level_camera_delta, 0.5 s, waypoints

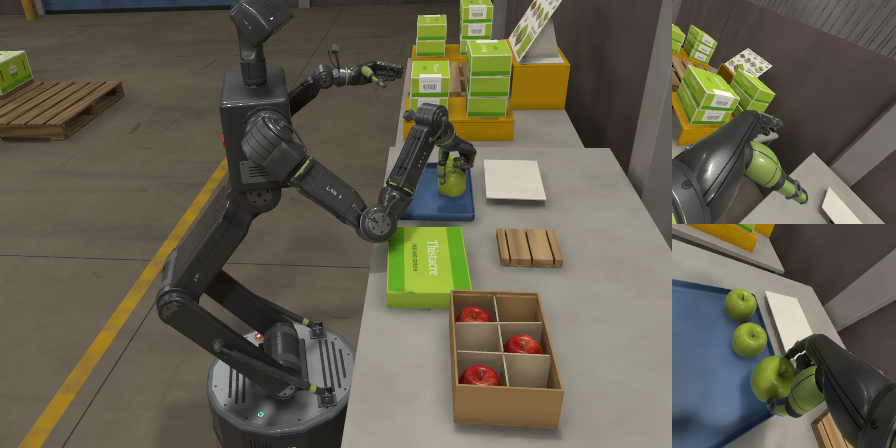R 278 735 1508, -1 100 0, 80 1 60, 42, tips 15 8 124, 15 85 125, 6 43 68, -10 40 61, -21 40 55. L 150 604 1993, 85 22 -48, -52 18 -83, 96, tips 15 12 123, 21 -106 124, 4 -106 125, -13 -107 122, -28 -104 102. Base. Camera 1693, -3 50 87, 100 5 0

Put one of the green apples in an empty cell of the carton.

R504435432513518479485t501519499i501481498m500500496r500501496l500501497 L500500499500500500500m500500500r500500500 B500500500
